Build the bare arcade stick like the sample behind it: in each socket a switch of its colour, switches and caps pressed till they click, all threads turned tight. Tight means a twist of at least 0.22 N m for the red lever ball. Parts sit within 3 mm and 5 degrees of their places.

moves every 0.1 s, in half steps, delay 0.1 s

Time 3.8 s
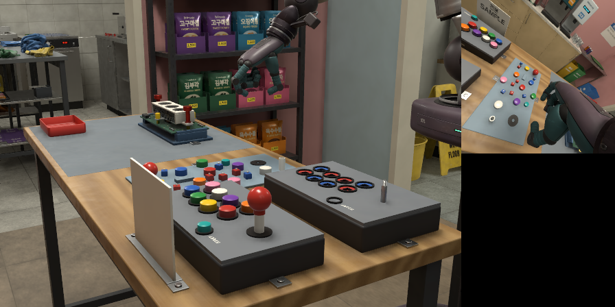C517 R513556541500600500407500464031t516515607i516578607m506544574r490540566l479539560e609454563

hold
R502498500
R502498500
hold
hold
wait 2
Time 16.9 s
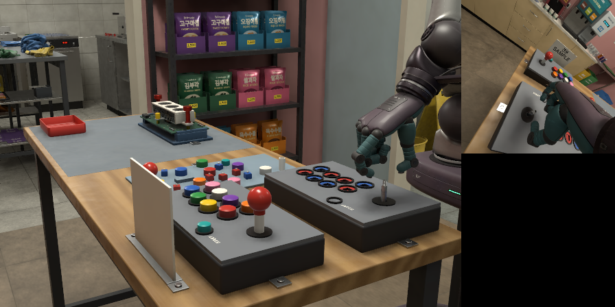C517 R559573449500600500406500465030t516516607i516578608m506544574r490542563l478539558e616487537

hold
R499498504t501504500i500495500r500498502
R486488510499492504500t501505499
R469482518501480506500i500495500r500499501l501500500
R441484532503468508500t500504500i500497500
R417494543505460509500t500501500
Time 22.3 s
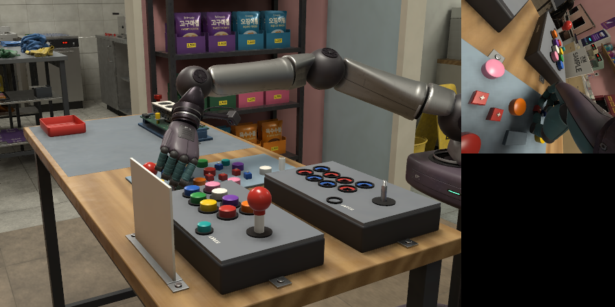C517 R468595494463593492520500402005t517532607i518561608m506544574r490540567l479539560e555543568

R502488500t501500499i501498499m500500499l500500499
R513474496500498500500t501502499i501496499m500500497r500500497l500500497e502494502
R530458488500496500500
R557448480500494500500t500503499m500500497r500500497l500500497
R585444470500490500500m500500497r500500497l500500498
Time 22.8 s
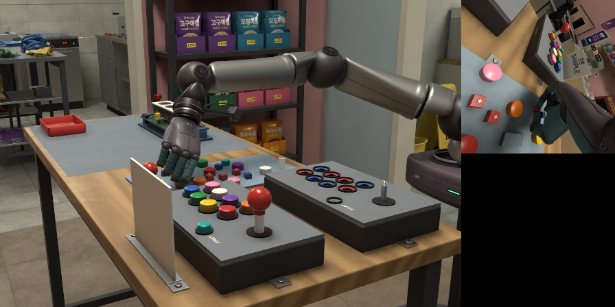C517 R470590493463593492521500402004t518532606i519558608m506544571r490540563l479539557e556540570

R607446461500488500500m500500497l500501498
R620452455500488500500m500500497r500501498
R624464453500488500500t500501500m500500499
R628476452500488498500m500500501r500501500
R628484452500488498500t499500500i500499500m500500502r500500501l500500501e535456521
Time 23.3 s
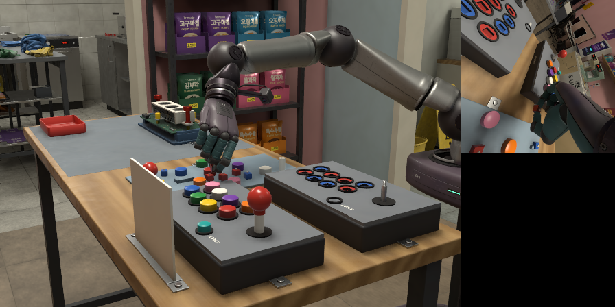C517 R492581484463592489529500404003t518533606i519559608m506544568r490541560l479540555e565527576

R630490452500488498500m500500502r500500502l500499502
R630492452500488500500m500500502r500500502
R630494452500488500500t501500500m500500502r500500502
R628496452500488500500m500500502l501500501
R628500452500488500500r500500501
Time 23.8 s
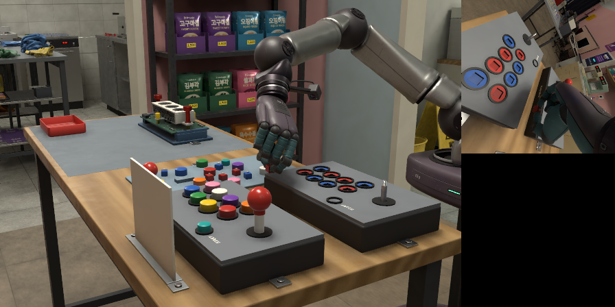C517 R519579474465593487537501407003t517533607i519559608m506544571r490541563l478539557e572517578

R624504455500488500500m500500501r500500501
R613508458500488498500m500500501l500500501
R596510465498488498500
R575516472498488500500
R551516483
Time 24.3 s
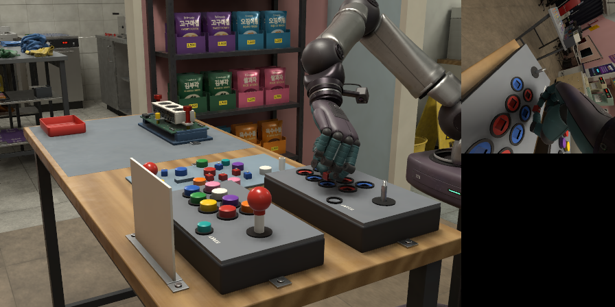C517 R542580465466593484544500410004t518533607i519559608m506543572r490541564l479539558e577512576

R527510492500494500500r500500501
hold
hold
hold
hold
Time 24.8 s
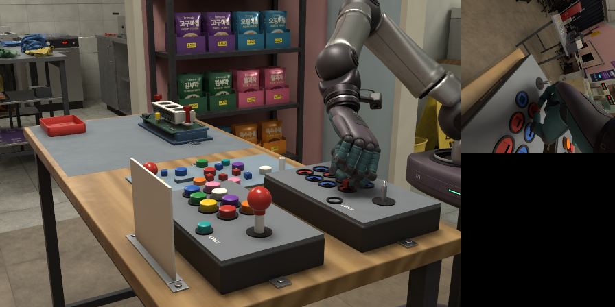C517 R546582463467593482548500412004t518533607i519559608m506543572r490541565l479539558e576512575

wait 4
R502500502
hold
hold
R500500502
hold
hold
R502502502497500504500
R502504502495498507500
R502506502495498507500
R502508500
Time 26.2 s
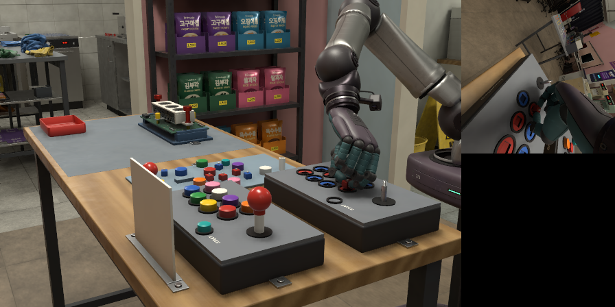C517 R546583463465592481548500412004t518533607i519559608m506543572r490541565l479539558e577512576

R500506500
hold
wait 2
Ri500500501
Rt500498500i500502500
Rt500495501i500505500
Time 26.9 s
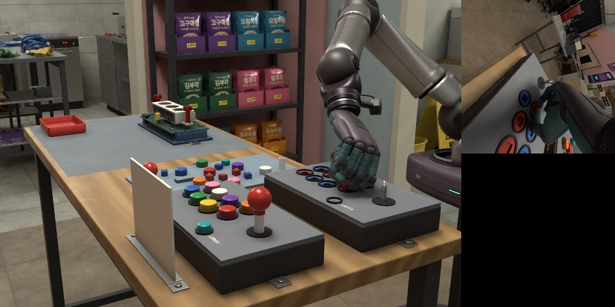C517 R546583463464591480548500412004t518532607i519559608m506543572r490541565l479539558e576512577

hold
hold
Rt500497501i499502501
Rt500497500i499502501
hold
R502500502t501498500
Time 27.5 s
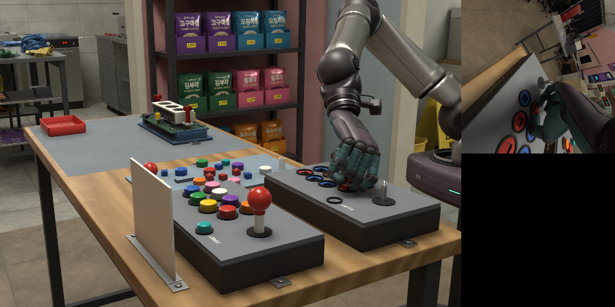C517 R546583463464591480548500412011t517528606i518563607m506543572r490541565l479539558e576512577

R502496500503500496500
R502492500508500489500
R500486498511500481500t500501501
R498482498514500476500t500502500i500501500
R501484494516500472500t499502500m500500501l500500501
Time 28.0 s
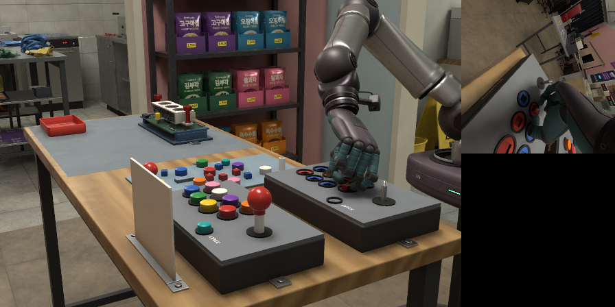C517 R546582463470594484548500412012t518527607i518564608m506543572r490541565l479539558e575513574

R505488491519500468500r500500501
R510492485519500464500m500500501
R512494484522500463500t500501500i500499500m500500501
R512498488519500468500
R509502491511500479500
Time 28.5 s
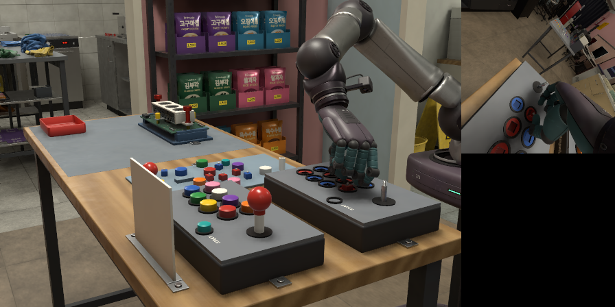C517 R548581461493600497548500412010t517529607i518565608m506543574r490541566l479539559e569517564

R507512497
R504522499
R502530500
R502538500
R502540500
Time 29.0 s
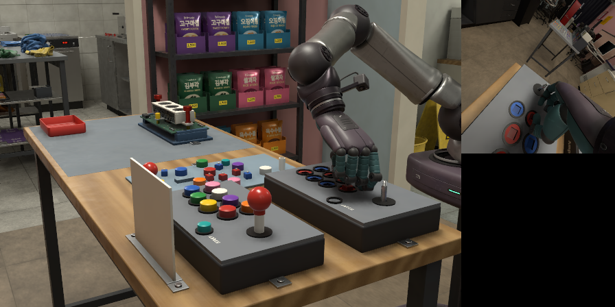C517 R549583460500600500548500412009t518530604i518564608m506543574r490541566l479539559e567518563

hold
Rt500498506
Rt500497508
Rt500496509
R507530495t500494510
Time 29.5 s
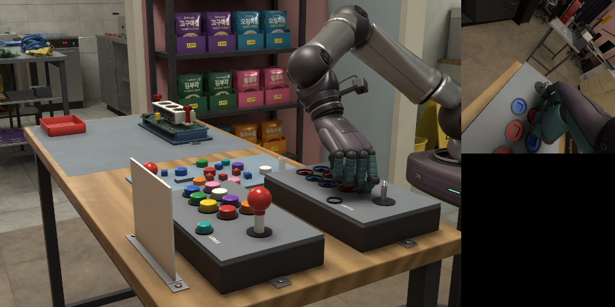C517 R549584461499600500548500412006t518533600i518564608m506543574r490541566l479539559e567518563

R507526495t499487510i499507499
R507496495t499485510e498506502
R500468500t499484510e505496505
R469458522498504502500t500487508e508494517
R435460545497510508500t500490504e510496532
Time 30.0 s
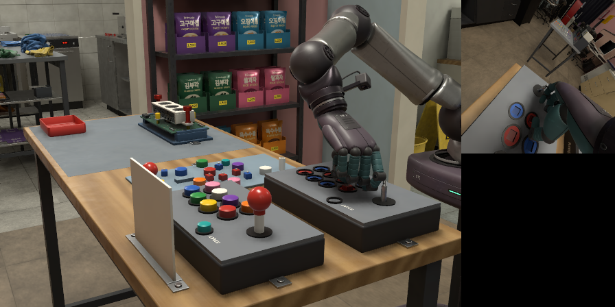C517 R549580460499600501548501412025t516518611i517571607m506543574r490541566l479539559e568518563

R410472564495512509500t500502498e506502541
R399488572496514512500t500507496e502508543
R392498575496514512500t500507496
R390504577496514514500
R390506575496514514500
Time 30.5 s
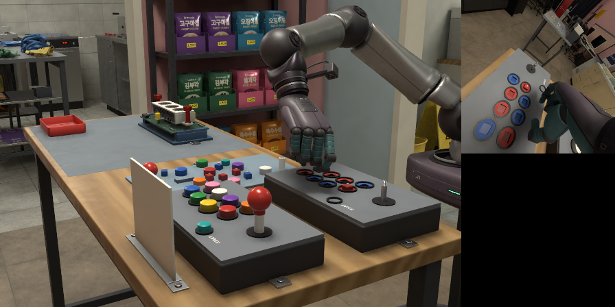C517 R528577474492600498539501408021t516522607i517571607m506543574r490541566l479539559e568519571

R390508575496514514500
R390510575496516514500
R392510575496516514500
R392510575496516514500
R392512575498514514500
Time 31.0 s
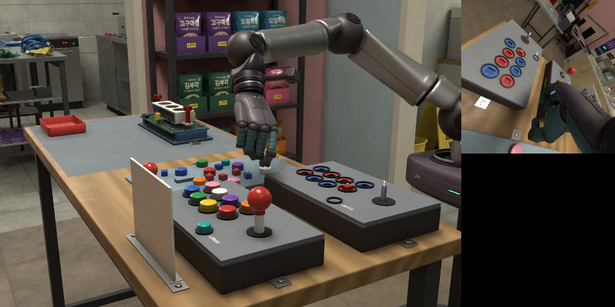C517 R504579490482598496529502404020t516522607i517571607m506543574r490541566l479539559e567524577

R390512575498514514500
R390514575498514514500
R392514575496514514500e475548504
R392516573496514514500
R392516573496514514500
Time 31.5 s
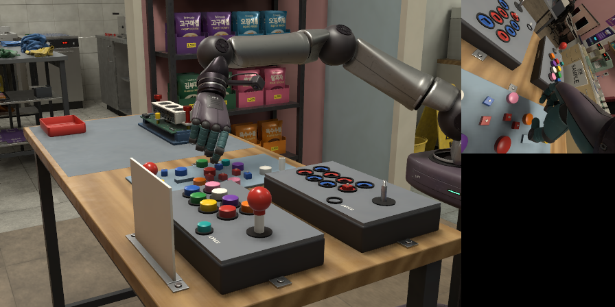C517 R481582505473596496519501402020t516522607i517571607m506543574r490541566l479539559e562532578

R395518572496516514500
R403518567498516514500
R415522558498514514500
R439528542498512512500
R462532527
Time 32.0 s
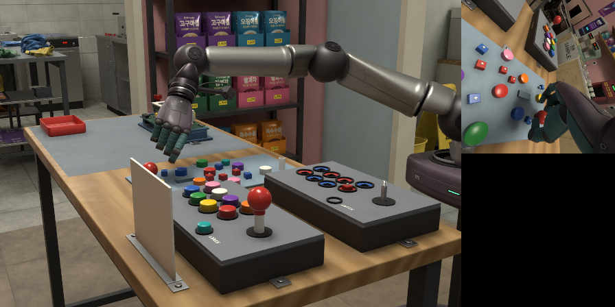C517 R461587518465593497509500400020t516522607i517571607m506543574r490541566l479539559e557542575

R482526514
R493514505500502502500
hold
hold
hold
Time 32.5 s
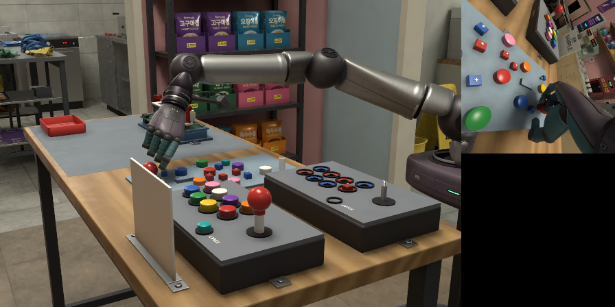C517 R459590520463593498507500400020t516522607i517571607m506543574r490541566l479539559e556544575

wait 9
R504510499500498502500t501508500i501489501
R502522498500496502500
R502526498t501509499i501495500
R502520498t500504499i500499499
Rt500497499i501497499m500500499r500500499l500500499
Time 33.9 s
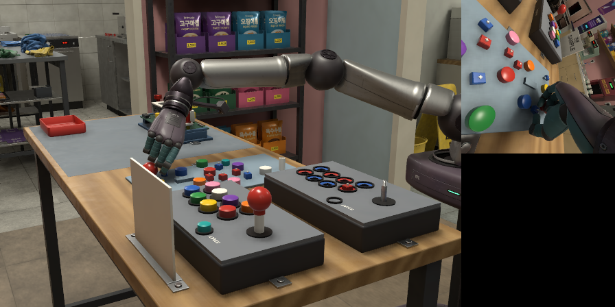C517 R459594520462593497509500400006t517532606i518563608m506543574r490541566l479539559e556545576

R502504500t500498500i500497500m499500500r499500500l501500500
Rt500502500
Rm500500501r500500501l500500501
Rt500502500
Rt501501499i501497499m500500499r500500499l500500499
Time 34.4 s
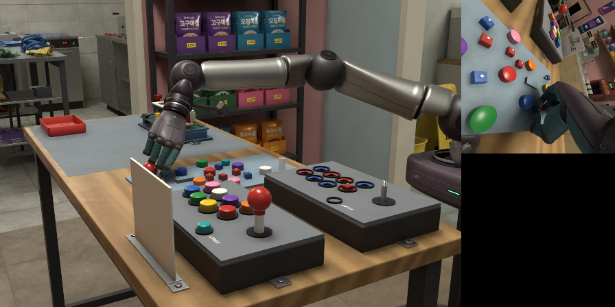C517 R459594520462592497509500400004t517532606i518560608m506543574r490540566l479539560e556545576

Ri500498499
Rt500499500i500501500
Rt500497501i499505500m500500501r500500501l500500501
Ri499505500
Rt500498500
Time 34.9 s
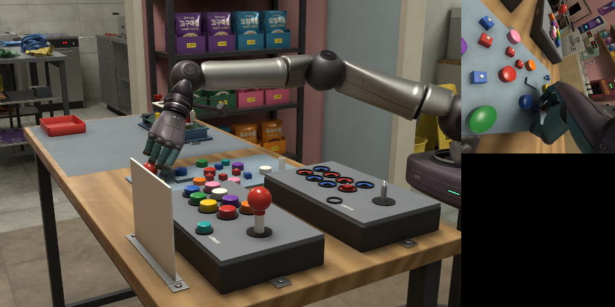C517 R459594520462592497509500400008t518530607i518563608m506543574r490540566l478539559e556546576

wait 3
R502500500
R502498500500500500500r500499500
R502498500500500514500
R504498501498500526500
R506500501498500526500
R504500501
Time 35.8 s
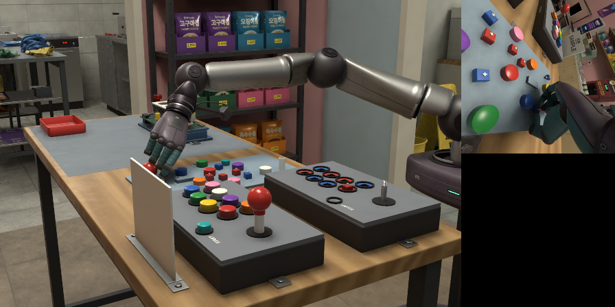C517 R458594520453588496509500400009t518529606i518564608m506543574r490540566l478539560e559543582

R502502498r500501500
hold
hold
hold
Rt500505500i501496500
Rt500502499i500498499m500500499r500500499l501500499
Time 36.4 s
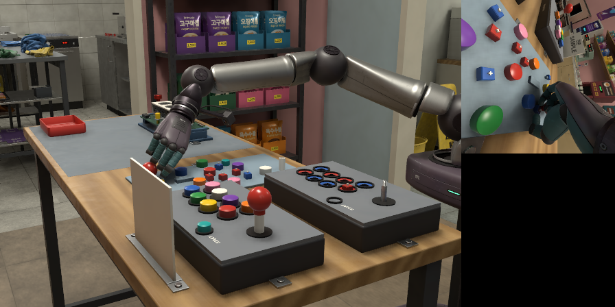C517 R458595520450587496509500400008t518530606i518564608m506543574r490540566l478539560e560543583

Rt500504500i501496500m500501500r500499500l501500500
Rt500500499i500499500r500500499l500500499
Rt500502501i500498501m500500501r500500501l500500501
Rt500500499i500499500r500500499l500500499
Rt500502500i500497499m500500497r500500497l500500498
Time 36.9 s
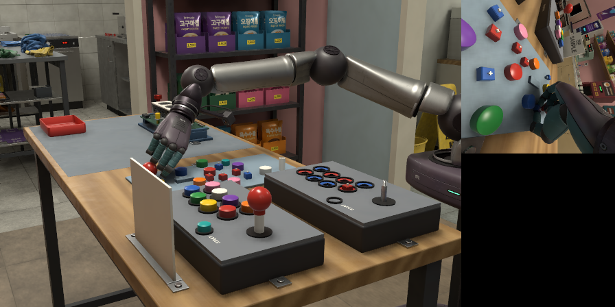C517 R458595520451587496509500400004t518533606i518561608m506543574r490540566l479539559e560543583

Rt500501499m500500497
Rt500502500i500497499m500500497r500500497l501500497
Rt500502499m500500497r500500497
Rt500503499m500500497l500501498
Ri500497499m500500497r500501498l500501498
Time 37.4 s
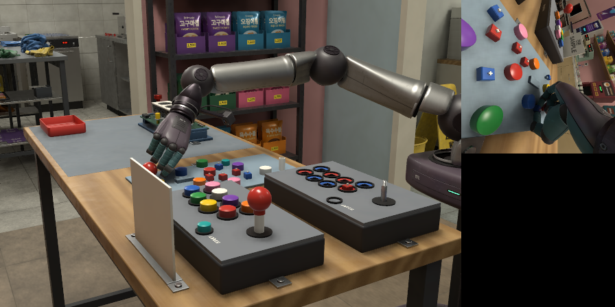C517 R458595520451587496509500400003t518534606i518559608m506544569r490540561l479540555e560543583

Rm500500497
R502494500
R502488500t500502500i500498499m500501500r499501499
R511474495500504502500t500501500m500500501r499501500
R526456486500514502500i500499500m500500502r500500501l500500501e520460513
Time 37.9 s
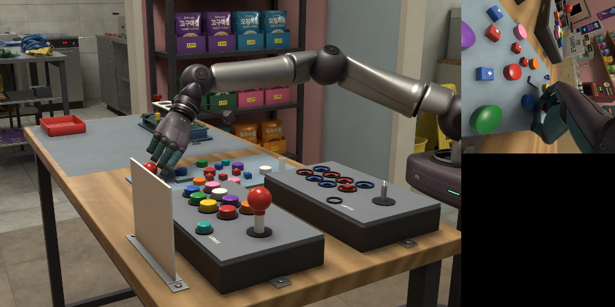C517 R459593519450587496508500400003t517534606i518559608m506544567r490541560l479540554e560542583

R551448469500524502500t500501500m500500503r500500502l500499502e540426516
R578452451500534500500m500500503r500500502e557396508
R600464440500540500500t500500499r500500502l500499502
R613472433500542500500i500499499m500500502r500500502
R619476432500542500500m500500502
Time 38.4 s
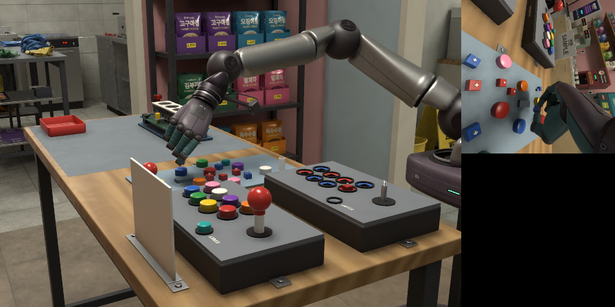C517 R473584510450586508486500401003t517533606i518560608m506544570r490541563l478539557e572521583

R619478432500542500500r500500501l501500501
R619480432500544500500t501502500i501498499
R617482432498544500500t501503500i501497499m500500498r500500499l501501499
R615480434498544500500m500500497r500500497l500501498
R610480437498542500500t500503499m500500497l500500498e616434371
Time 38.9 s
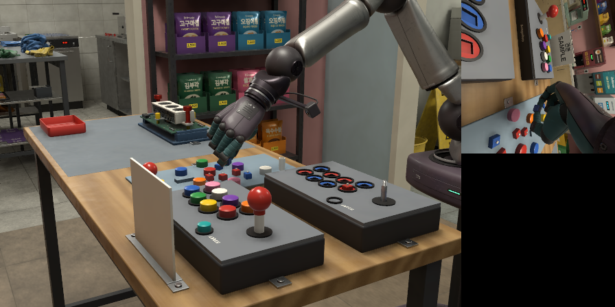C517 R498581496455586522457501410003t518534606i519559608m506544570r490541562l479540556e594495558

R608482437498542500500t500502499i500498499m500500498l500500498e607454390
R610486437498542500500t500501499l500500499e594470413
R613492433498544500500i500499499m500500501e577480430
R613496433500544502500r500500501l500500501
R608500435500544502500i500499500m500500502r500500502l501500502
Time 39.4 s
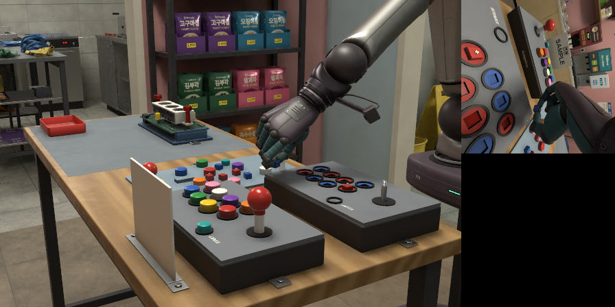C517 R521579483464587534432501427003t518534606i518560608m506543569r490541561l478540555e613488539

R602502440500544502500t500501500m500500502
R588506448498544500500
R569514459498540500500i500498499
R548516473500532500500
R526514486t500501500i500499499
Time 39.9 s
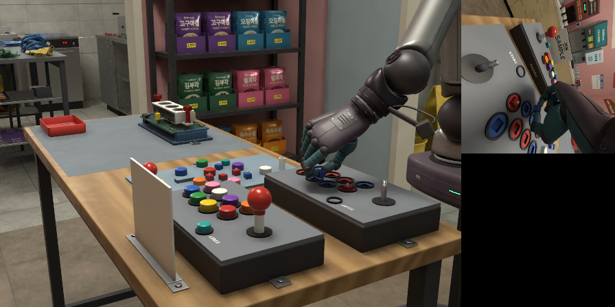C517 R538581473474587543414500449003t518533606i518560608m506543571r490541563l479540557e615489531

R513506494r500500501l500500501
R504500501500504500500m500500501
hold
Rt500502499i500498499
Rm500500499r500500499l500500499
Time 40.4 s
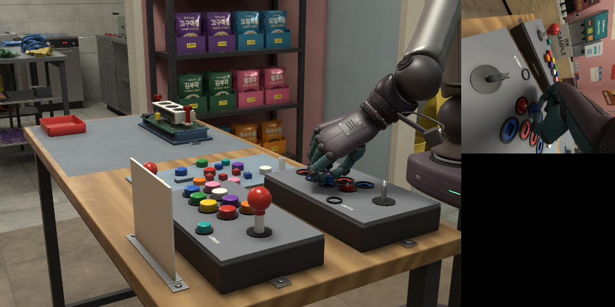C517 R539582472476586544412500453003t518533606i518560608m506543572r490541564l479540558e614489529

Rm500500498r500500498l500500498
Ri500497499
Rm500501498r500500498
hold
Ri500499499m500500499
hold
Ri500499500m500500501r500500501
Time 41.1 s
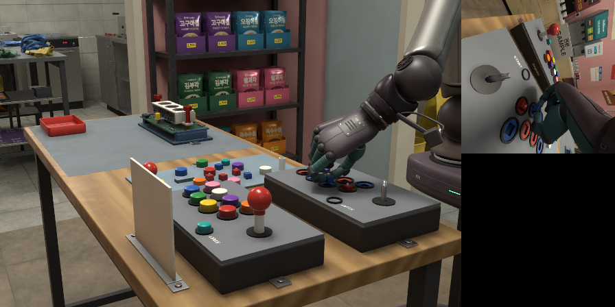C517 R539582472476586544412500453003t518534606i518560608m507544568r490541561l479540556e614489529

Rm500500502l500500501
R499500504m500500501
hold
Rt500501500
Rm500500501r500500501
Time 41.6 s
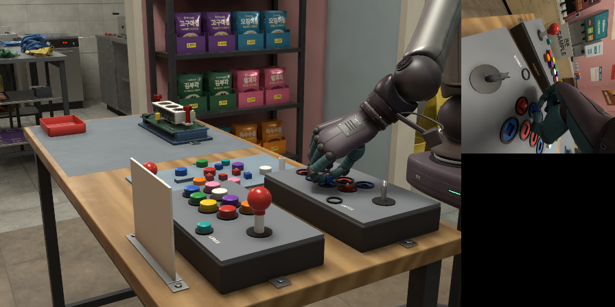C517 R539582472476586544412500453003t518534606i518560608m507544570r490541562l478540556e614489529

Ri500499499l501500501
Rt500501499m500500502r500500501
Rr500500501
Rl500500501
Rt500502499i500498499
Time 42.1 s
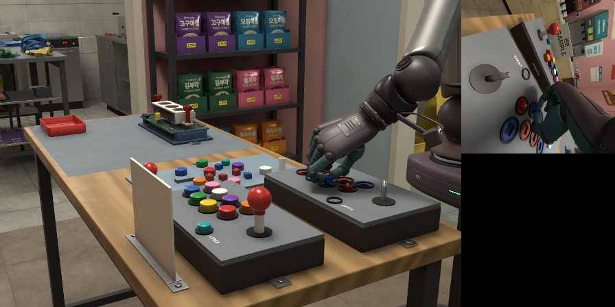C517 R539582472476586544412500453003t517533606i518560608m507543572r490541563l479540557e614489529

Rm500500499r500500499l500500499
Rt501502499i501497499m500500498r500500498l500500498
Rm500500497
Rr499500498l500500498
Rt500502500
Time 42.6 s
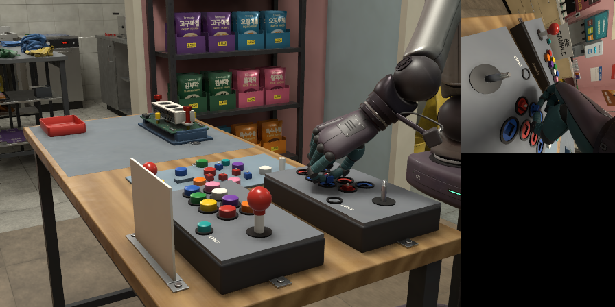C517 R539582472476586544412500453003t518534606i519559608m507544569r490541561l478540556e614489529

Rt500501500i500499500
Rm500500501r500500501l501500501
R502500502502502502500m500500502r500500502
R501502504504504503500l501500502
R501504504i500499499m500500502r500500502
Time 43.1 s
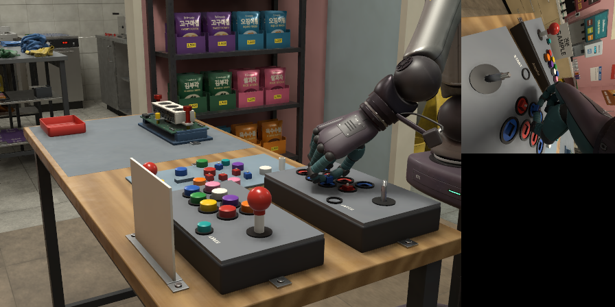C517 R539582472476586545411500454003t518533606i519560608m507543570r490541562l479540556e614490529

R501504504
R501504504t500501500m500500502l500500501
R502504502r500500501
hold
hold
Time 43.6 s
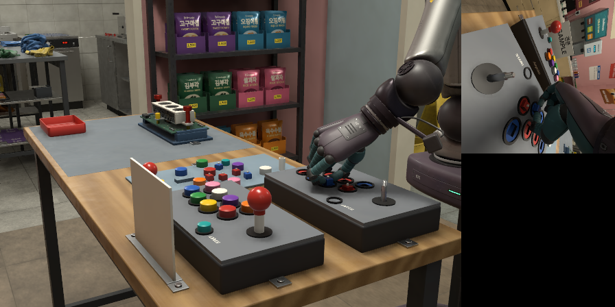C517 R539583472476585546411500455003t518533606i518560608m507543572r490541564l479540558e614490528

hold
Rt500501500
Rt500499500i500501500
Rt500497501i499503500
Rt500496500i499504500
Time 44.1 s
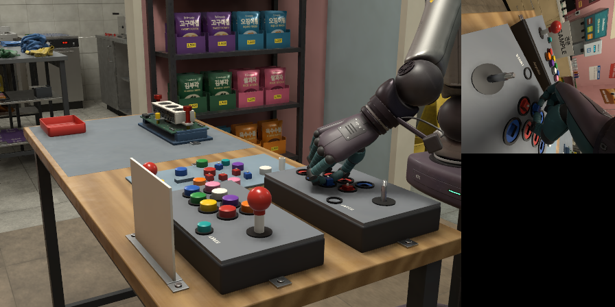C517 R539583472476585546411500455005t517532606i518560607m507543572r490541564l479540558e614490528

hold
Ri500502500
Rt501498500
Ri500502501
Rt501498501
R502498502
R499494504491500495500
R499490506481500489500
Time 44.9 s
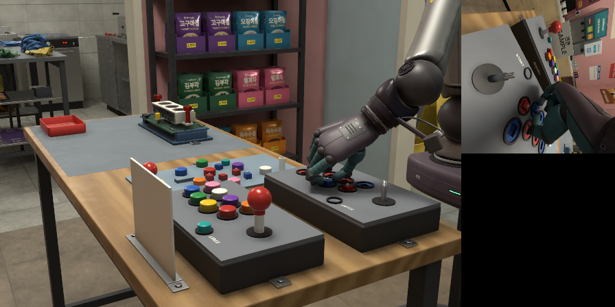C517 R539583472476585546411500454010t518528606i518564608m507543572r490541564l479540558e614490528

R497484506472500486500
R497482504468500483500t500501500
R494484501466500483500m500500501r500500501l500500501
R490488499466500483500
R488492498466500483500t499501500m500500501r500500501
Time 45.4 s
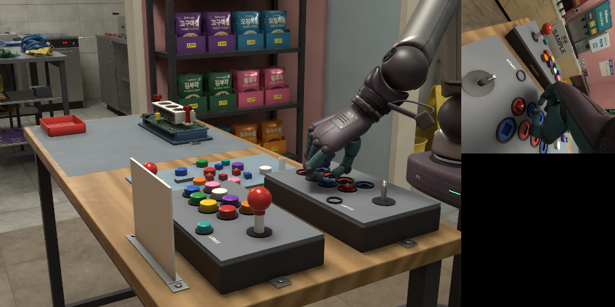C517 R539581472486595528411500455011t518528607i518565608m507543573r490541565l478540558e616488535

R488494496464500483500r500500501l501499501
R488494496464500483500m500500501
R488494496466500483500
R490500497473500488500
R492506497
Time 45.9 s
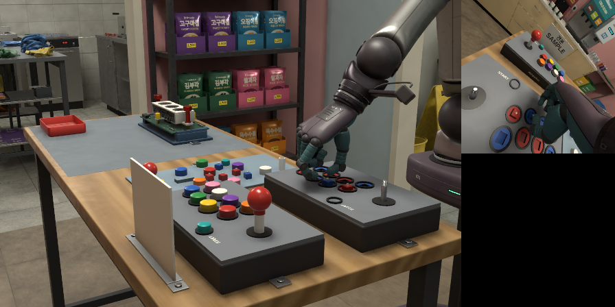C517 R537581470498600505411500454010t517529607i518565608m507543574r490540566l479539560e614487540

R496516497
R500526500
R500532502
R501540504
R499538504
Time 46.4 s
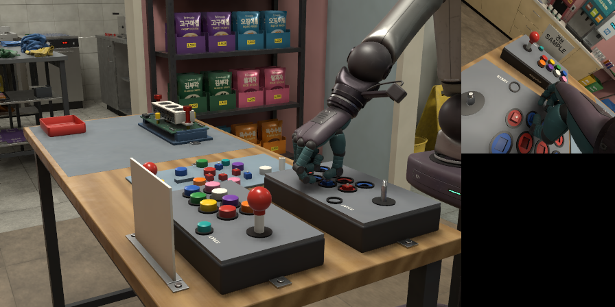C517 R536583469499600499411499454009t517530604i518565608m507543574r490540566l479539560e613488540

R498536502t501499503
hold
Rt502497506
Rt502496507
Rt502495508
R492520503t501483510i498510500
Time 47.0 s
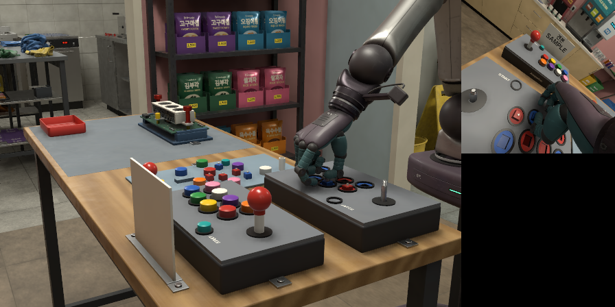C517 R537584469499600499411499454007t517532601i518565608m507543574r490540566l479539560e613488539

R487492508t501478509i498513499
R474472527502502498500t500479507
R451472558502504500500t499482505
R427478582500504502500t499493501i500501500
R409488596500504502500t499504498
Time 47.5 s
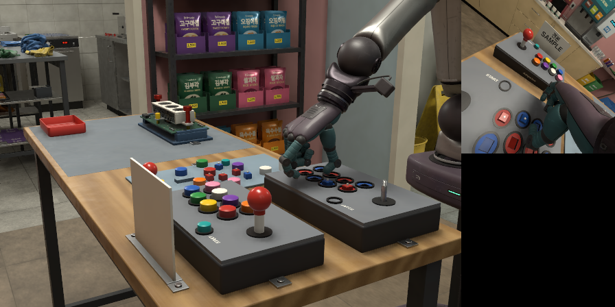C517 R529580476500600500410500456037t517509610i516578607m507543574r490540566l479539560e612488543

R402500601500506500500t499507497
R402508603500506500500
R402512601500506502500t500503499
R404518601500506502500e439522542
R404524601e435528545
